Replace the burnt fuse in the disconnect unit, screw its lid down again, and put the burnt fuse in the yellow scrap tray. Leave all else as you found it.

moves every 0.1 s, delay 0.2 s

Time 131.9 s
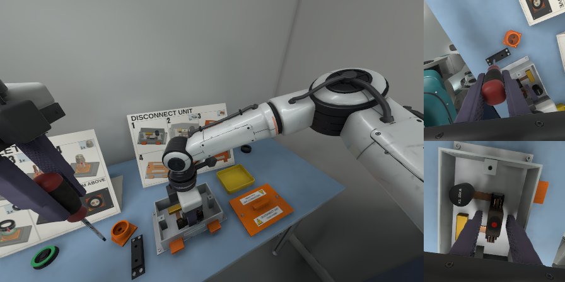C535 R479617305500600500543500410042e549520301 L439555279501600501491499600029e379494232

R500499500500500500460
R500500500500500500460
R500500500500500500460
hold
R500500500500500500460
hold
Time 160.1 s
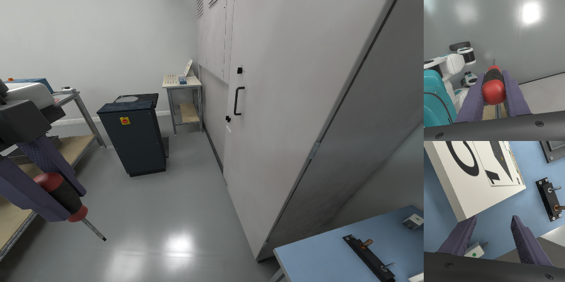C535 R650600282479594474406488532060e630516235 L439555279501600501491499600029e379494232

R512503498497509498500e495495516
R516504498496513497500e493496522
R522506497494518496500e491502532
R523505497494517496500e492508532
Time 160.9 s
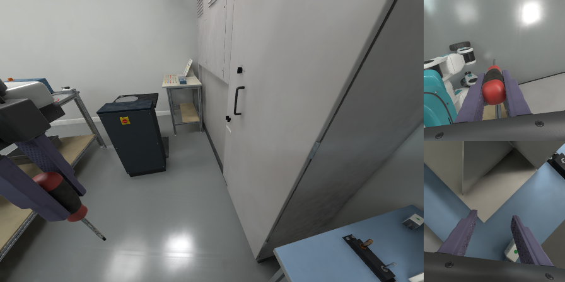C535 R662604280476593471423500564060e625515254 L439554279501600501491499600029e379494232

hold
hold
R498500510505487503488
R496500521510473505500
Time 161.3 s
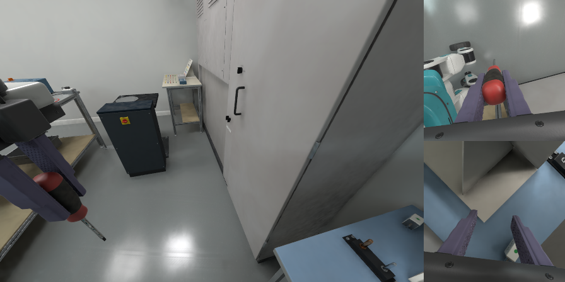C535 R663603280476593471423500564060e625515254 L439554279501600501491499600029e379494232

R494500530513462507500
R494499535514455508500
R495499535514453507500
R495500532514452506500
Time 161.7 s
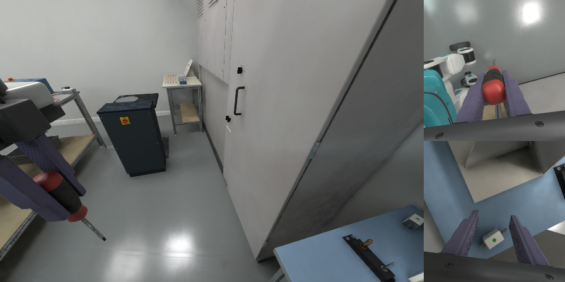C535 R661603291480595476403486522048e625516254 L439554279501600501491499600029e379494232

R496500526514451506500
R498499520513451505500
R499499514512451504500
R500499509511450503500
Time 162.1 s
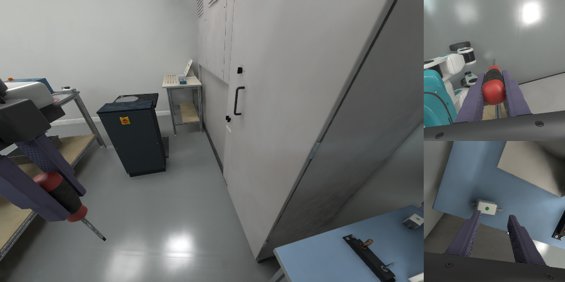C535 R659603303487598483417480447048e625518256 L439554279501600501491499600029e379494232

R502499501510450501500e508499479
R504500496509450500500
R504500492508450499500e507498474
R504499490507451499500e504494476
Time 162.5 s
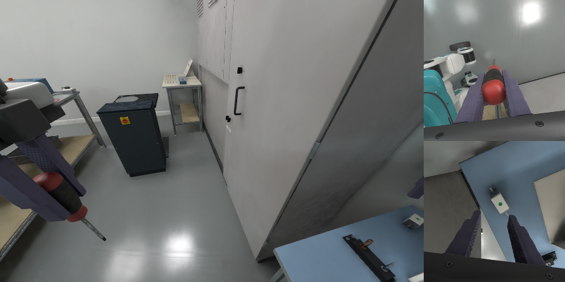C535 R659603306494600492479491403048e628518249 L439554279501600501491500600029e379494232

R504498491505459498500
R503499493503470498500
R501500496501484499500
R501500499500495500500
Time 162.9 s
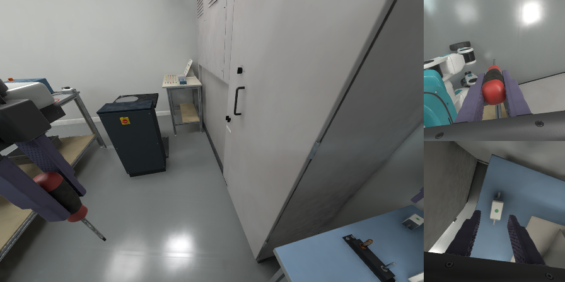C535 R661602303499600500545500410048e630517238 L439555279501600501491500600029e379494232

hold
hold
R500514500500500500500
R500528499
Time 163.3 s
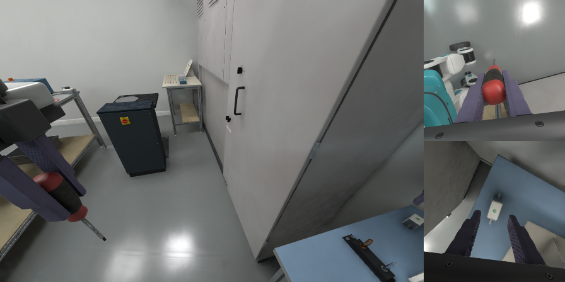C535 R661602302500600500553500415048e630516236 L439555279501600501491499600029e379494232

R499536498
R500535499500500499500
R500527499
R500517500
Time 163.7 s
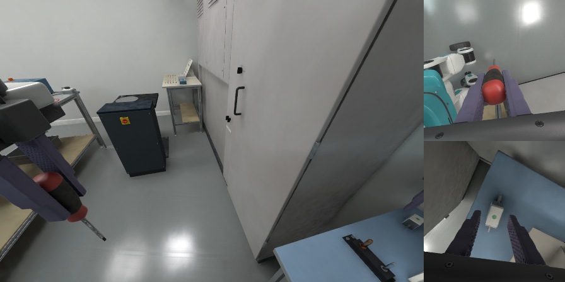C535 R661615301500600500553500415048e631521237 L439554279501600501491499600029e379494232

R500507501
R500502500
hold
hold
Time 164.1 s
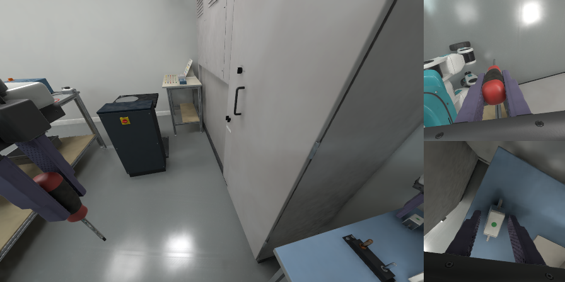C535 R661621301500600500553500415048e632525238 L439554279501600501491499600029e379494232

R500500500500500500460
R500500500500500500460
R500500500500500500460
hold
R500500500500500500470
hold
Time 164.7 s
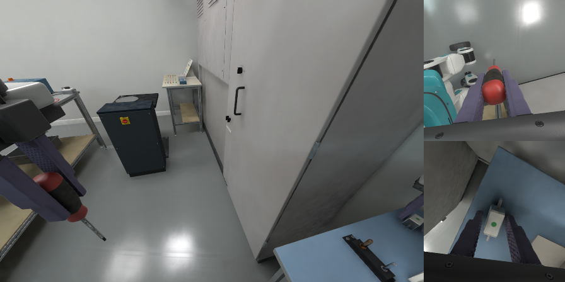C535 R661621301500600500553500415029e632525238 L439555279501600501491499600029e379494232

R500497500
R500483501
R499467502e496481498
R494453506e494477498
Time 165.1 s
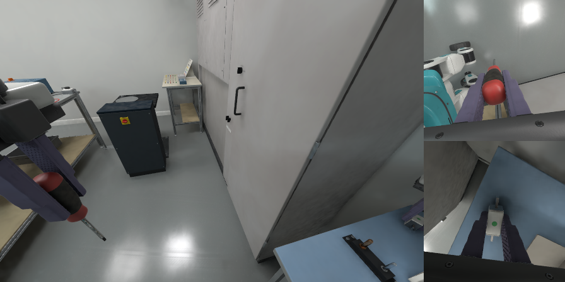C535 R661620301500600500553500415023e632525238 L439554279501600501491499600029e379494232

R487446511e494479499
R478447512e493479498
R470452508e491476497
R458464502e490474491
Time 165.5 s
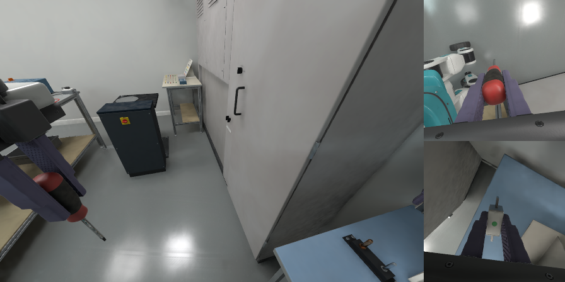C535 R657599305501600500553500415023e630516237 L439555279501600501491499600029e379494232

R448476495e490475486
R444484490e489477484
R443487489e489480486
R442488489e490482489
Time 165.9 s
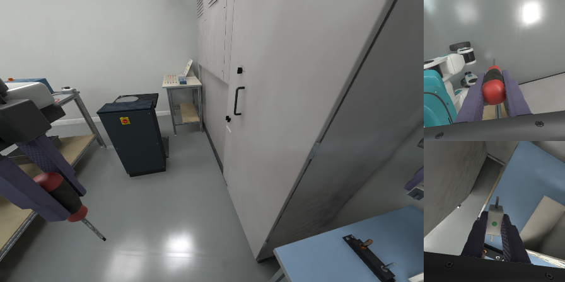C535 R637585305502600500553499415023e625504233 L439555279501600501491499600029e379494232

R443489487e490484490
R450491476e489485481
R458493466e489487472
R459496469e496497477
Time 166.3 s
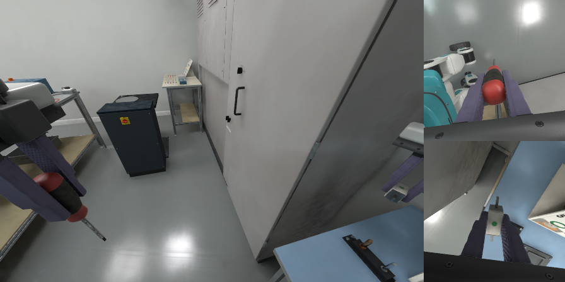C535 R613580299502600500553499415023e620495227 L439555279501600501491500600029e379494232

R454499480e502504492
R449501497e500499516
R444501511e494490535
R441501517e489489545
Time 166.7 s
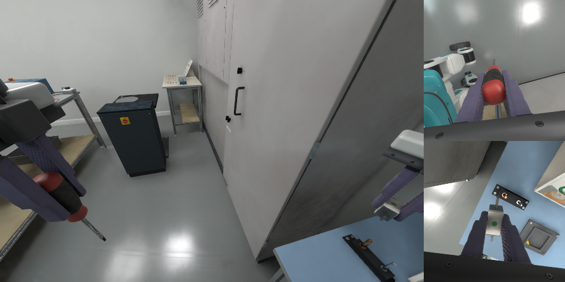C535 R593578288502600500553499415023e617492219 L439554279501600501491499600029e379494232

R441501518e489494548
R441500518e489500551
R441500519e487504553
R441500519e482507553
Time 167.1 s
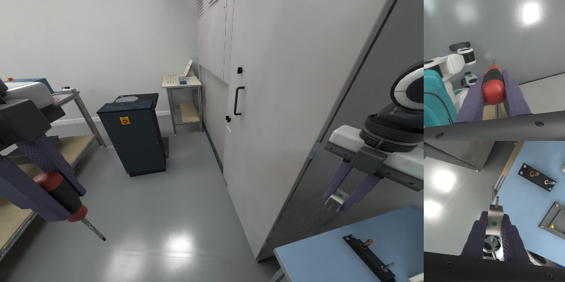C535 R568578295502600499553498415023e612487237 L439555279501600501491499600029e380494232

R442500518e478509550
R452500514e480510541
R465500511e486510530
R481499507e493507516
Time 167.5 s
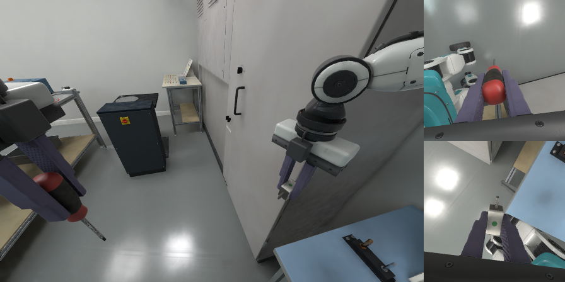C535 R543579302502600499553498415023e603488261 L439554279501600501491499600029e380494232

R493499503
hold
hold
R500500501
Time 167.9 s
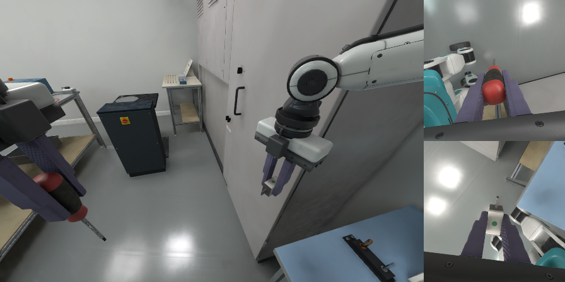C535 R536579304501600500553500415023e599491269 L439555279501600501491499600029e379494232

hold
R500500501
hold
hold
hold
